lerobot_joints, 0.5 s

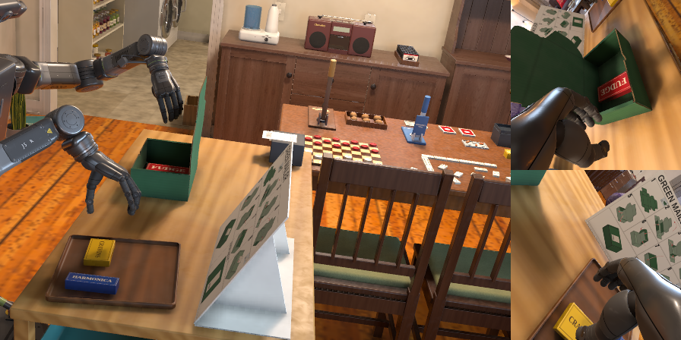R joints 87 67 -64 123 63 -82 35, 490 -284 99, 6 -19 -98, 97 26 1, 74, tips 15 2 125, 21 91 125, 4 91 125, -12 92 122, -28 94 108. L joints 77 60 -40 99 95 -84 -40, 524 295 142, 23 8 -97, -35 94 0, 30, tips 15 -24 124, 21 -69 126, 4 -69 125, -12 -70 121, -27 -72 109. Torso joints 183. Base. Camera 772 -1620 779, 2 93 -38, 99 2 12
{"right_j1.pos": 87.3, "right_j2.pos": 67.1, "right_j3.pos": -63.9, "right_j4.pos": 123.5, "right_j5.pos": 62.6, "right_j6.pos": -82.0, "right_j7.pos": 35.0, "right_grip.pos": 77, "right_thumb_x.pos": 15.0, "right_thumb_y.pos": 2.0, "right_thumb_z.pos": 124.5, "right_index_x.pos": 21.3, "right_index_y.pos": 91.2, "right_index_z.pos": 125.5, "right_middle_x.pos": 3.9, "right_middle_y.pos": 91.0, "right_middle_z.pos": 125.5, "right_ring_x.pos": -12.3, "right_ring_y.pos": 92.2, "right_ring_z.pos": 121.8, "right_little_x.pos": -27.7, "right_little_y.pos": 93.5, "right_little_z.pos": 107.6, "left_j1.pos": 76.8, "left_j2.pos": 60.1, "left_j3.pos": -39.8, "left_j4.pos": 98.6, "left_j5.pos": 95.1, "left_j6.pos": -83.9, "left_j7.pos": -39.9, "left_grip.pos": 31, "left_thumb_x.pos": 15.1, "left_thumb_y.pos": -24.3, "left_thumb_z.pos": 124.0, "left_index_x.pos": 20.9, "left_index_y.pos": -69.4, "left_index_z.pos": 125.9, "left_middle_x.pos": 3.8, "left_middle_y.pos": -69.3, "left_middle_z.pos": 125.4, "left_ring_x.pos": -12.3, "left_ring_y.pos": -69.5, "left_ring_z.pos": 121.3, "left_little_x.pos": -27.0, "left_little_y.pos": -72.1, "left_little_z.pos": 109.0, "t1.pos": 182.5, "forward.pos": 0.0, "left.pos": 0.0, "turn_left.pos": 0.0}

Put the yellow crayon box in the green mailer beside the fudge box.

{"right_j1.pos": 83.2, "right_j2.pos": 74.1, "right_j3.pos": -64.1, "right_j4.pos": 123.6, "right_j5.pos": 58.9, "right_j6.pos": -80.0, "right_j7.pos": 39.1, "right_grip.pos": 78, "right_thumb_x.pos": 15.1, "right_thumb_y.pos": 1.7, "right_thumb_z.pos": 124.5, "right_index_x.pos": 21.3, "right_index_y.pos": 91.0, "right_index_z.pos": 125.5, "right_middle_x.pos": 3.9, "right_middle_y.pos": 90.8, "right_middle_z.pos": 125.4, "right_ring_x.pos": -12.3, "right_ring_y.pos": 92.4, "right_ring_z.pos": 121.8, "right_little_x.pos": -27.7, "right_little_y.pos": 93.5, "right_little_z.pos": 107.2, "left_j1.pos": 76.9, "left_j2.pos": 60.0, "left_j3.pos": -39.8, "left_j4.pos": 98.6, "left_j5.pos": 95.1, "left_j6.pos": -83.9, "left_j7.pos": -40.0, "left_grip.pos": 31, "left_thumb_x.pos": 15.2, "left_thumb_y.pos": -23.6, "left_thumb_z.pos": 124.0, "left_index_x.pos": 20.9, "left_index_y.pos": -69.7, "left_index_z.pos": 125.9, "left_middle_x.pos": 3.7, "left_middle_y.pos": -69.6, "left_middle_z.pos": 125.4, "left_ring_x.pos": -12.3, "left_ring_y.pos": -69.6, "left_ring_z.pos": 121.3, "left_little_x.pos": -27.0, "left_little_y.pos": -72.2, "left_little_z.pos": 109.1, "t1.pos": 182.5, "forward.pos": 0.0, "left.pos": 0.0, "turn_left.pos": 0.0}
